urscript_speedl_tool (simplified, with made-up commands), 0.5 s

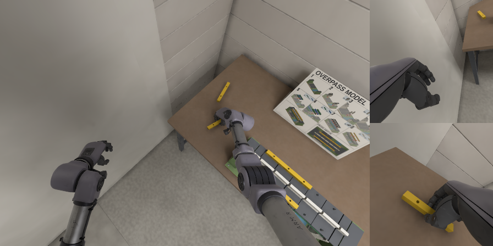R 198 915 365, 0 100 0, -55 0 84, 13, tips 15 32 124, 22 60 125, 5 59 125, -11 40 63, -27 38 57. L -331 727 134, 0 100 -1, 0 -1 -100, 32, tips 15 -23 124, 23 -70 125, 5 -70 125, -11 -40 66, -27 -37 59. Base. Head 0 69. Camera 935, 0 93 36, 100 0 0

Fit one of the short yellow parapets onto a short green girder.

right: speedl(in_tool([0.000, 0.000, -0.051, 0.00, 0.00, 0.00]), a=5)
right: rq_move(255)
right: set_thumb([0.000, 0.000, 0.000])
right: set_index([0.000, -0.003, -0.002])
right: set_middle([0.000, -0.003, -0.001])
right: set_ring([0.000, 0.001, -0.008])
right: set_little([0.000, 0.001, -0.005])
left: speedl(in_tool([0.000, 0.000, 0.000, 0.00, 0.00, 0.00]), a=5)
left: rq_move(169)
left: set_thumb([0.000, 0.000, 0.000])
left: set_index([0.000, 0.000, 0.000])
left: set_middle([0.000, 0.000, 0.000])
left: set_ring([0.000, 0.000, 0.000])
left: set_little([0.000, 0.000, 0.000])
set_base([0.000, 0.000, 0.000])
set_head([0.00, 0.00])
